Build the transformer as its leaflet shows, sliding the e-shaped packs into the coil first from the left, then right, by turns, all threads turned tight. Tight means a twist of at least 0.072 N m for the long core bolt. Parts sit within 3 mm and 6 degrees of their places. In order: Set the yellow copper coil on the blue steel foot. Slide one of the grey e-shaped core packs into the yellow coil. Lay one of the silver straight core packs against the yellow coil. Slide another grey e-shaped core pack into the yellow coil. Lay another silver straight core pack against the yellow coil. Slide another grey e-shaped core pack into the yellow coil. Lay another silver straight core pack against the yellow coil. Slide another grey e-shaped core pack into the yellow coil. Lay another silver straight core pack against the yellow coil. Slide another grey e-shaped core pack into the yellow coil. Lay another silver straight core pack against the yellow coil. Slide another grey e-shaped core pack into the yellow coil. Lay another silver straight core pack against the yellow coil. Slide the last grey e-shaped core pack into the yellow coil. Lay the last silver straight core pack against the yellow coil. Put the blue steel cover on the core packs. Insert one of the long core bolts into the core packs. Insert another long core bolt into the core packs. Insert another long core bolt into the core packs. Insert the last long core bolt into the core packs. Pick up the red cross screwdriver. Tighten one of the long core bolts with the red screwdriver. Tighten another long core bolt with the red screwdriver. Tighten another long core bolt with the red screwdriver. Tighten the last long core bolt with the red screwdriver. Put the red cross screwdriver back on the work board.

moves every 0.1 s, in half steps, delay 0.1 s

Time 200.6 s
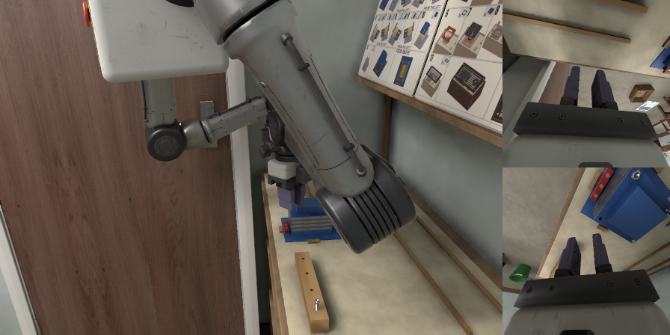C520 R519596441500600501568499574022e538556358 L517596519500600500503500400022e439567500

R500508392497460501500
R500508394497460501500
R500506394500460500500
R500506392500460500500
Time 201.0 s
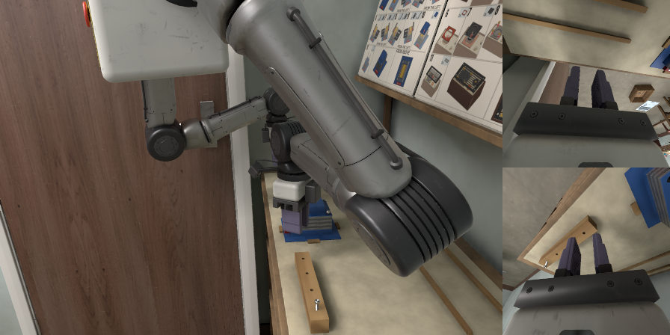C520 R519598418500600500543500590022e542547337 L517596519500600500503500400022e439567500

R500506398500464500500
R501504437500476500500
R499502478
hold
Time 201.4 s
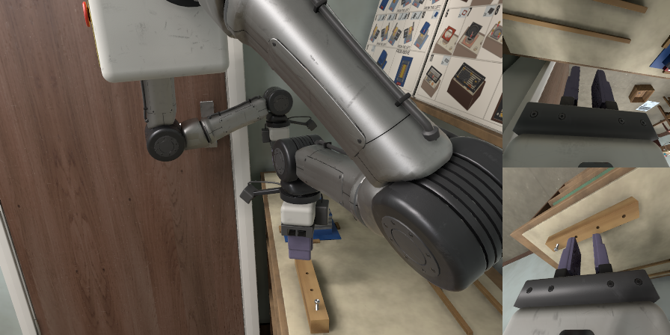C520 R519598401500600500523500597022e543539324 L517596519500600500503500400022e439567500

hold
hold
hold
R500498506e488510498
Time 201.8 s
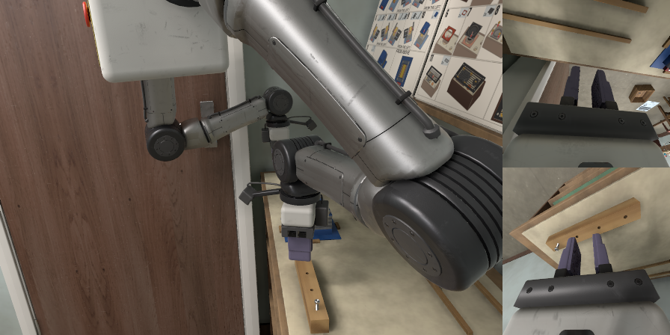C520 R519598401500600500523500597022e542539324 L517596519500600500503500400022e439567500

R499498510502498501500e470520496
R497500509e455528490
R498500506e445530489
R502500501e439530487
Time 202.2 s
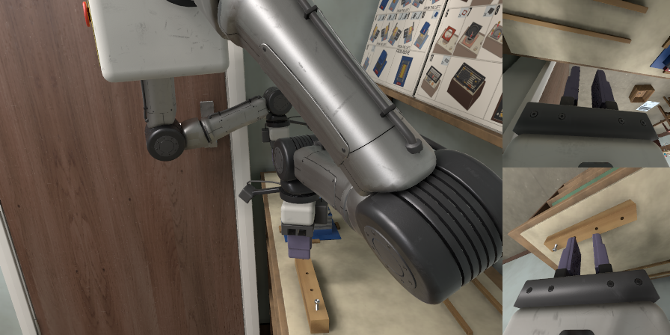C520 R519598403500600501522499597022e534544323 L517596519500600500503500400022e439567500

R504500495e440526485
R503502491498502499500e448520486
R501502490e461512490
Re479506495
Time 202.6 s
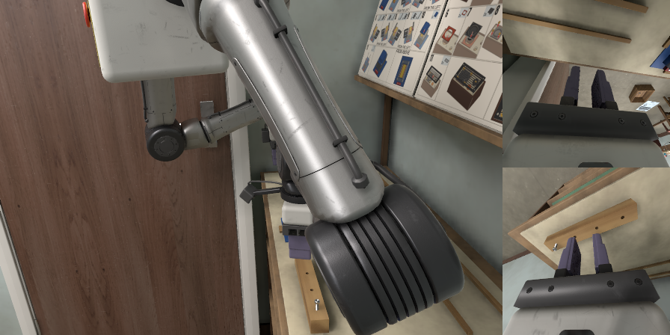C520 R519598402500600500523500597022e523548320 L517596519500600500503500400022e439567500

R501500498
hold
hold
hold
R500506458498484499500
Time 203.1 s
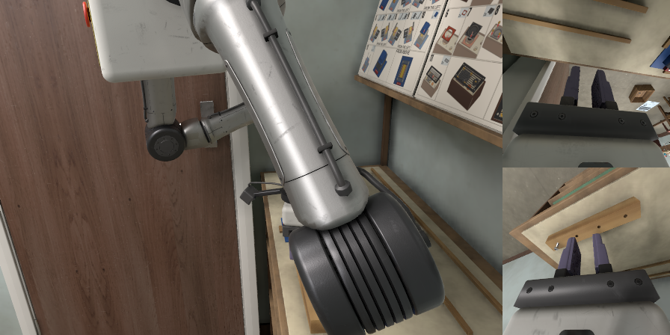C520 R519598401500600500523500597022e523548319 L517596519500600500503500400022e439567500

R500514417498468499500
R499524400498466499500
R499532419500472500500
R500532458500482500500
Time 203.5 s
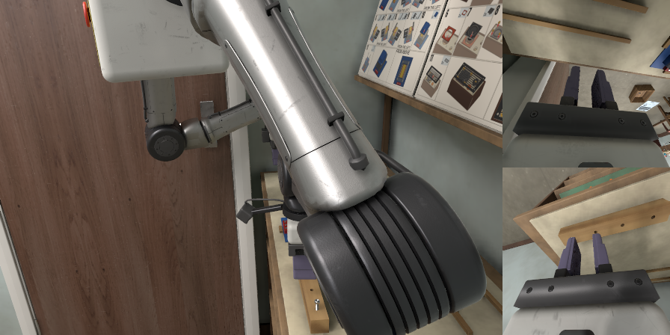C520 R519602386501600499504501600022e523536306 L517596519500600500503500400022e439567500

R499526485
R499514496
hold
hold
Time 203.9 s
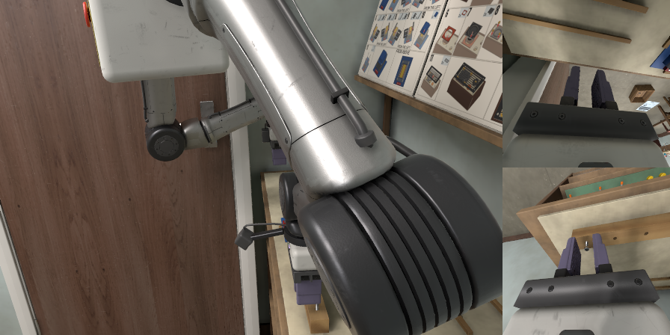C520 R519606382500600499498501600022e523535305 L517596519500600500503500400022e439567500

hold
R502506501
R502512501
R503514499
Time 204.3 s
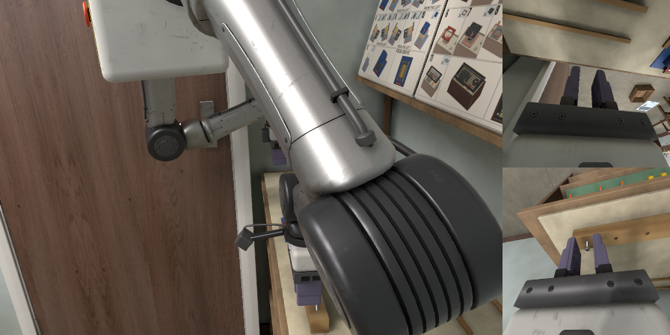C520 R519607382500600499499501600022e523535305 L517596519500600500503500400022e439567500

R503512499
hold
hold
hold
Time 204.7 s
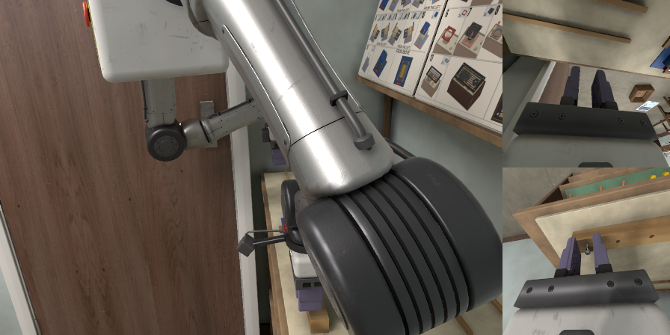C520 R520609382500600499499501600022e523536305 L517596519500600500503500400022e439567500

R500500500500500500485
hold
hold
hold
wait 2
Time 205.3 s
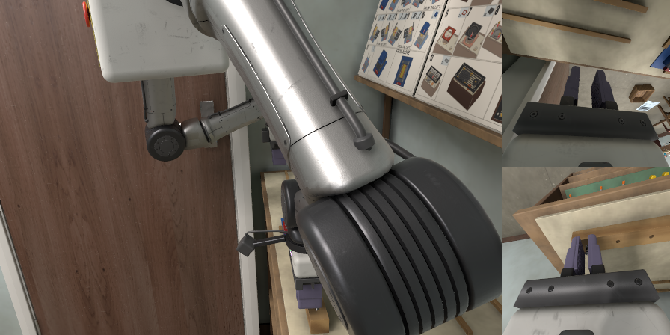C520 R520609382500600499499501600008e523536305 L517596519500600500503500400022e439567500

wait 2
R500496500
R500488500
R500476500
R500464500
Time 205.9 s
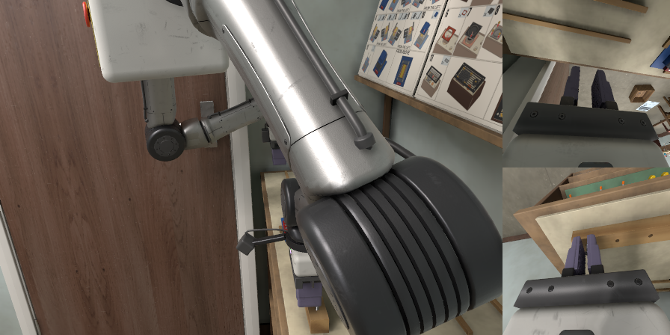C520 R520608382500600499499501600008e523535305 L517596519500600500503500400022e439567500

R500456506
R500456519
R500464547
R499476580
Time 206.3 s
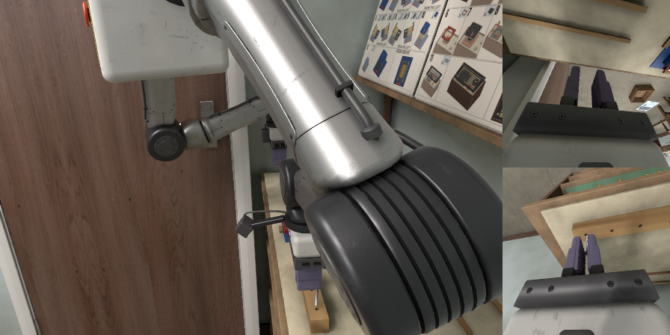C520 R520599384501600499499501600008e525536306 L517596519500600500503500400022e439567500

R496486601
R495490609
R495490609
R497490609
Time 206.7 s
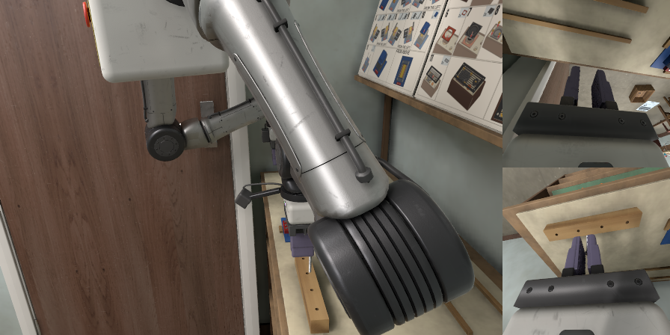C520 R519596405500600499499501600008e528551327 L517596519500600500503500400022e439567500

R497490609502500501500
R495490609e500542613
R495490609e498534614
R495490609e499526616
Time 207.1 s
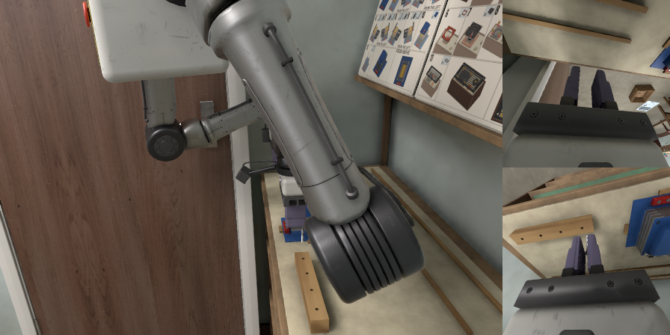C520 R518594428500600500499500600008e528560351 L517596519500600500503500400022e439567500

R496490607e499516610
R496492601
R497498580
R498508548
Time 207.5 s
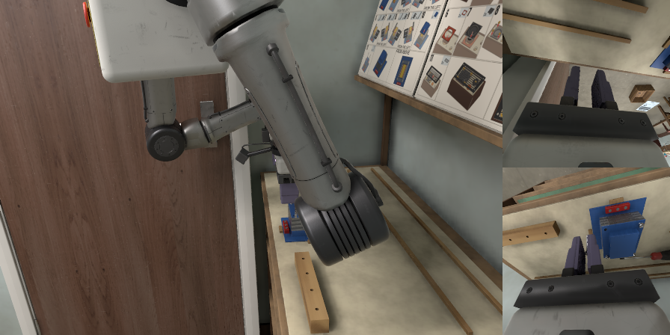C520 R518592450500600500499500600008e528562372 L517596519500600500503500400022e439567500

R499514521
R500516506
R500510500
hold
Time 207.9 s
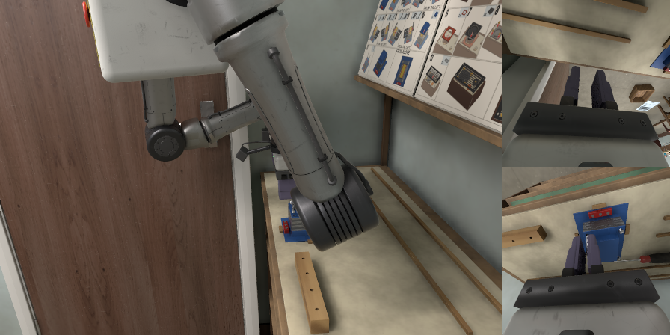C520 R517595454500600500499500600008e528562374 L517596519500600500503500400022e439567500

hold
hold
hold
R503502499
hold
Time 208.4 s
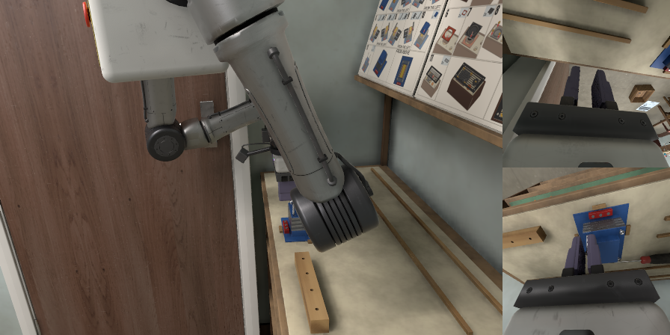C520 R517595454500600500499500600008e528562374 L517596519500600500503500400022e439567500

R504506499
R503508499
R503508499
R500506500
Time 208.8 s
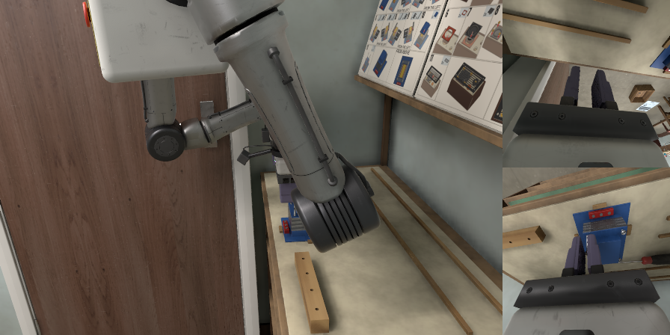C520 R518596454500600500499500600008e528562373 L517596519500600500503500400022e439567500

hold
hold
R500500500
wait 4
R498504499
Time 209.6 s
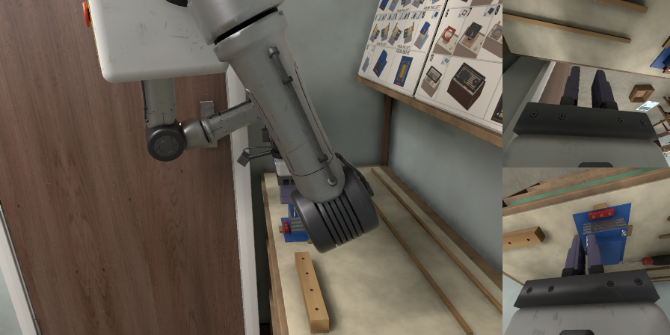C520 R518597454500600500499500600008e528562373 L517596519500600500503500400022e439567500

R497508501
R497514501
R498518499
R500522500
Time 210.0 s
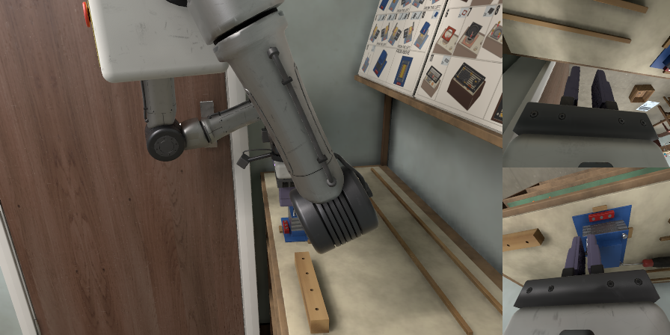C520 R518599454500600500499500600008e527562373 L517596519500600500503500400022e439567500

R500522500
R500520500
R498518499
R500514500
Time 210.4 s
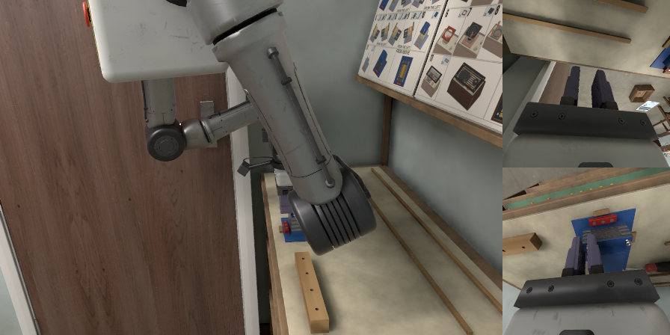C520 R518604454500600500499500600008e526562373 L517596519500600500503500400022e439567500

R500508500
R500504500
hold
hold
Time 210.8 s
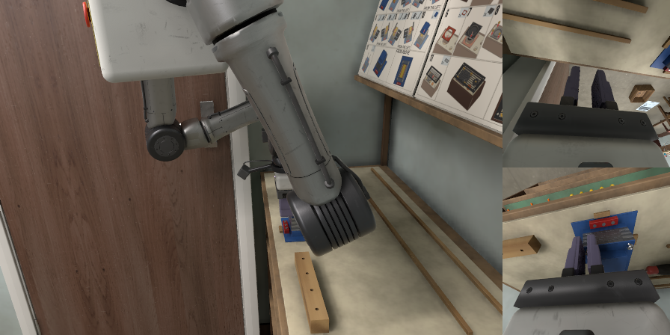C520 R517605454500600500499500600008e526563373 L517596519500600500503500400022e439567500

hold
R500500500500500500507
hold
hold
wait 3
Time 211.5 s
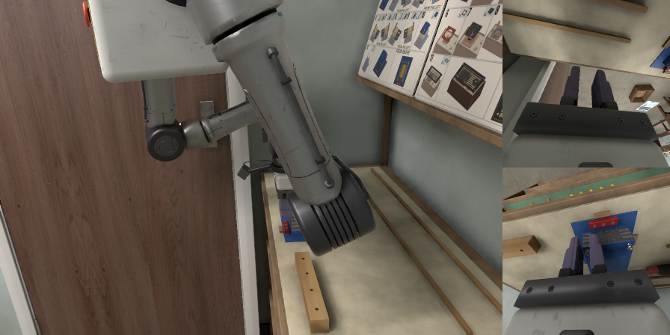C520 R517605454500600500499500600015e526563373 L517596519500600500503500400022e439567500

R500494500 L508502496500492500530
R498484499 L521506488500478500500
R498476493500510500500 L539510480500462500500
R499474485500526500500 L555512471500446500500
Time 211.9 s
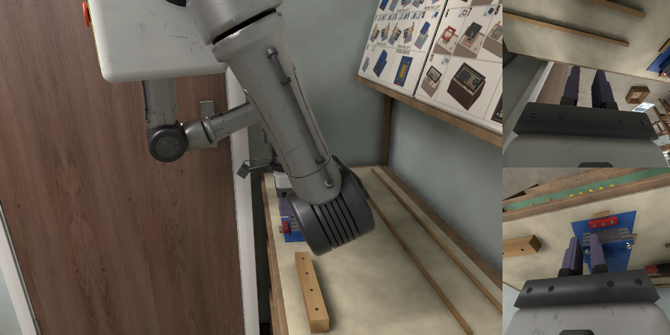C520 R517603454500600500499500600015e526563372 L520597518500600500513500401022e444568496

R499480474500544500500 L565514466500436500500
R501490466500560500500e456516469 L568516463500432500500
R501496460500568500500e445518463 L568516465500432500500
R501498460500570500500 L566516464500432500500
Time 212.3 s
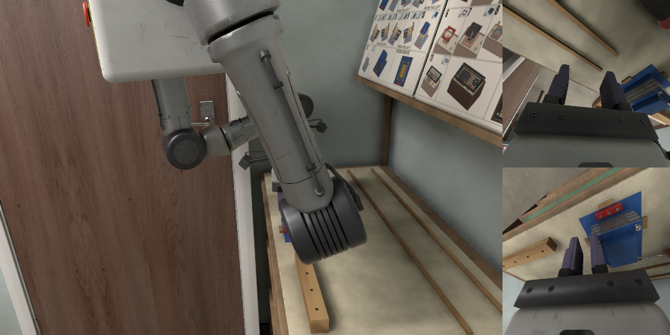C520 R517599448500600500534500594015e518566366 L533600511500600500556500417052e460570482

R503498461498570499500 L566516464500432500500
R503498463498570499500 L568516465500432500500
R503498463500570500500 L567516467501432498500e559484470
R503496461500572500500 L568516465503432499500e547488500
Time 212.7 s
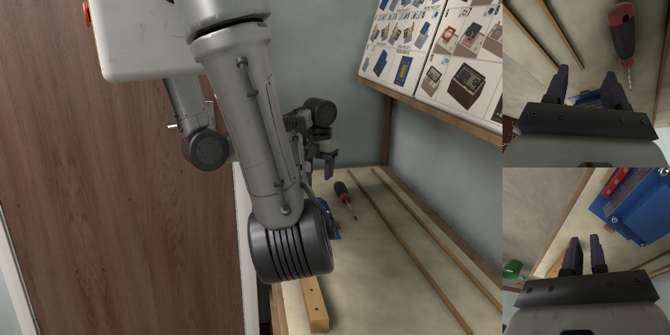C520 R518599440500600500576500565015e507568360 L547603503500600499589500454052e474566471

R503496461500572500500 L562518469502436501500e541490517
R501498462500570500500 L555522471500442500500e536490517
R501498462500570500500 L540524478498458499500e528492512
R501498462498570499500 L519524490501478498500e513496505
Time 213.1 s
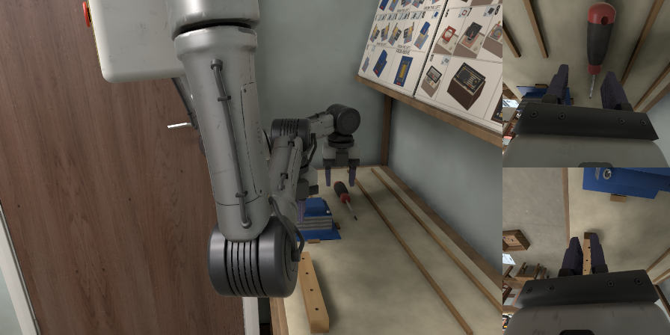C520 R518598432500600500598500519015e494569354 L560608497500600500600500496052e482564474

R503498461498570499500 L505518498501492498500
R503496463500570500500 L500510500
R503496463500570500500
R503496463500570500500
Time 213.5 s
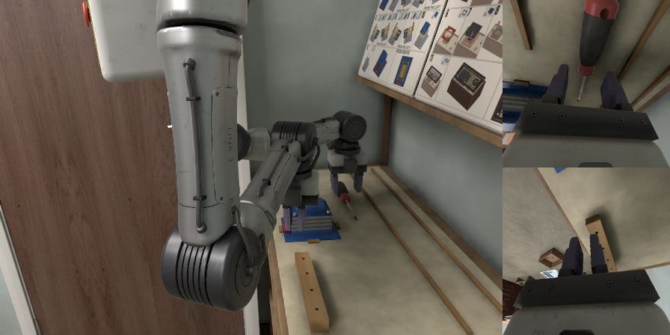C520 R519597424500600500595500468015e481568352 L561611496500600500600500503052e482564474

R501498460498570499500
R501498460498570499500
R503498461500570500500
R503496463501570498500
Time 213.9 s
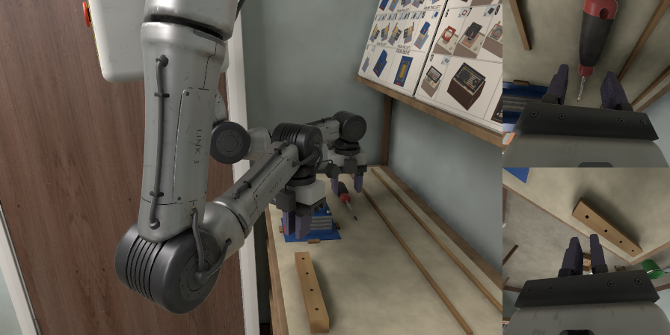C520 R519597415499600500567500426015e468566353 L561611496500600500600500502052e482564474

R503496463499570497500
R501496460498570499500
R502498465500562500500
R501498473500548500500
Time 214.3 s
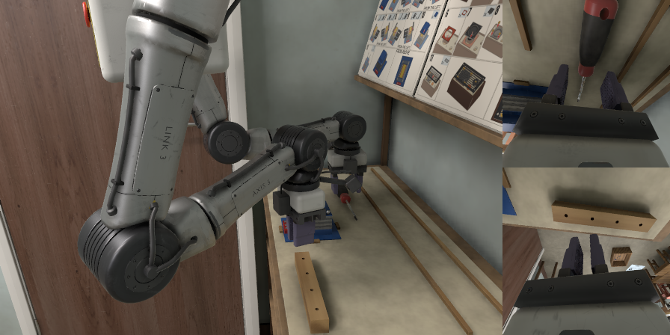C520 R520596407500600500522500402015e456563358 L561611496500600500600500502052e482564474

R502500484500530500500
R502500494500514500500
hold
hold
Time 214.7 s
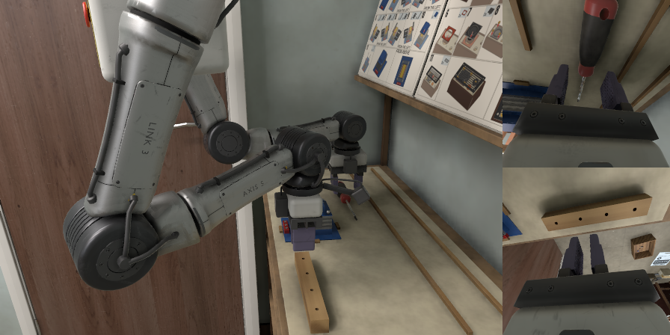C520 R520596404500600500503500400015e453562360 L561611496500600500600500502052e482564474

L500510500
L500522500
L500534500
L499538502
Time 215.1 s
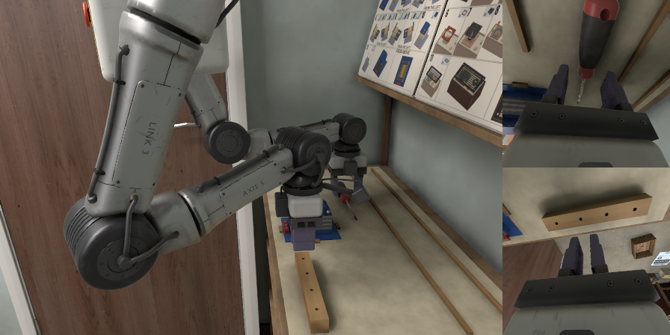C520 R520596404500600500503500400015e453562360 L561614496500600500600500502052e482564474

L499530502
L500518500
L500508500
hold
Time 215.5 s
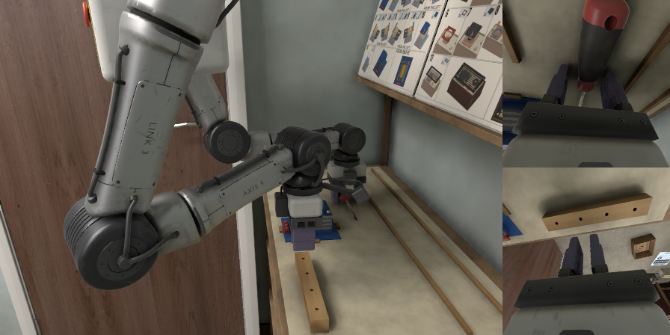C520 R520596404500600500503500400015e453562360 L561619496500600500600500502052e483564475

hold
L500500500500500500460
L500500500500500500460
L500500500500500500460
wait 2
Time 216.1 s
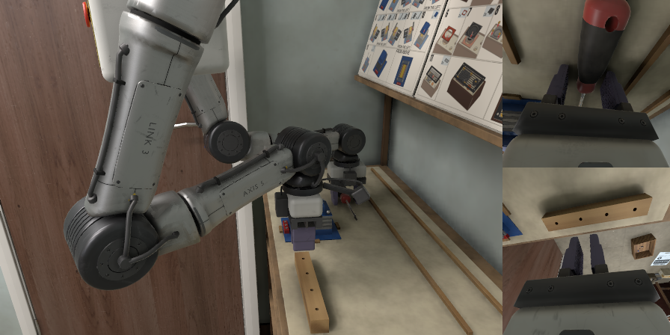C520 R520596404500600500503500400015e453562360 L561619496500600500600500502042e483564475

L500500500500500500460
L500500500500500500467
hold
L500494500
